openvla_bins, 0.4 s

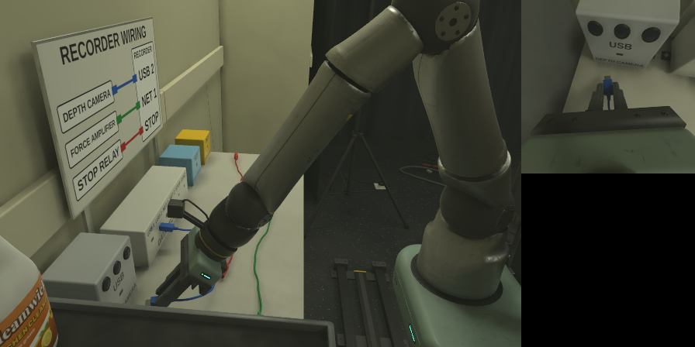R -164 208 665, -67 71 21, -18 -43 89, 16. Base. Camera 537, 2 -90 -44

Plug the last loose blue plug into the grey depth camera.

117 127 132 128 163 144 0 128 128 128
